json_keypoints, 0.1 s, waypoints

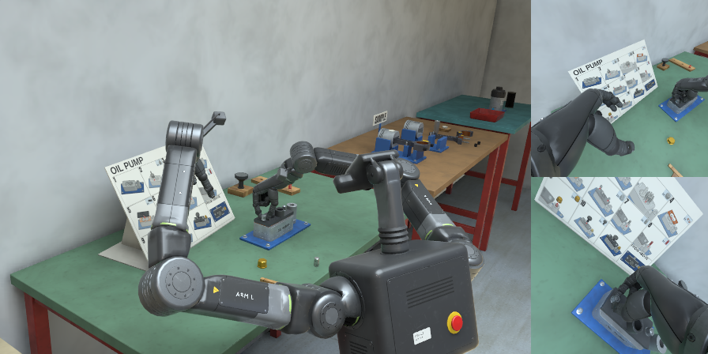R 596 53 81, -1 0 -100, 84 54 -1, 0, tips 14 36 124, 17 59 126, 7 44 68, -9 40 60, -21 39 54. L 457 331 260, 8 -50 -87, -99 -17 1, 70, tips 15 -4 125, 24 -89 126, 6 -89 126, -10 -40 66, -22 -39 60. Base. Camera -636 844 714, 80 -51 -33, -52 -85 5
{"right": {"points": [597.1, 53.3, 200.8, 587.1, 47.4, 81.0, 604.2, 58.4, 80.7], "thumb": [14.3, 36.1, 124.1], "index": [16.7, 58.8, 125.6], "middle": [6.8, 44.0, 67.9], "ring": [-9.4, 39.9, 59.8], "little": [-20.6, 39.0, 54.3]}, "left": {"points": [447.1, 390.7, 363.8, 412.4, 323.7, 260.3, 501.1, 338.9, 259.8], "thumb": [14.7, -4.3, 124.7], "index": [23.9, -89.3, 125.5], "middle": [6.3, -89.4, 125.6], "ring": [-10.2, -40.4, 66.3], "little": [-21.6, -38.6, 59.6]}, "base": [0.0, 0.0, 0.000]}

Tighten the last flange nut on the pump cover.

{"right": {"points": [598.1, 54.3, 201.3, 585.8, 54.7, 81.4, 607.1, 52.6, 81.1], "thumb": [16.7, 48.0, 120.3], "index": [17.7, 47.1, 121.8], "middle": [6.8, 44.0, 64.4], "ring": [-9.5, 40.9, 57.3], "little": [-20.8, 40.1, 52.0]}, "left": {"points": [447.3, 390.8, 363.6, 412.3, 323.9, 259.8, 501.9, 339.1, 259.5], "thumb": [14.9, -3.6, 124.6], "index": [23.9, -89.1, 125.5], "middle": [6.2, -89.3, 125.6], "ring": [-10.3, -40.6, 66.0], "little": [-21.1, -39.1, 59.3]}, "base": [0.2, -0.2, -0.001]}
